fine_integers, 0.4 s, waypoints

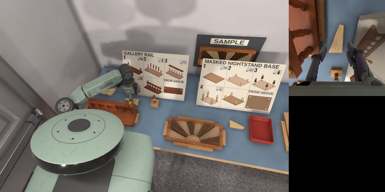R 624 35 59, 0 0 -100, 100 0 0, 59. Base. Camera -42 -269 1047, 56 19 -81, 17 -98 -12
62431,3472,5882,22155,22239,-42,5895,0,0,0

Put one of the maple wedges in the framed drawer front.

62362,3302,2913,22157,22226,-27,5892,-12,1,1
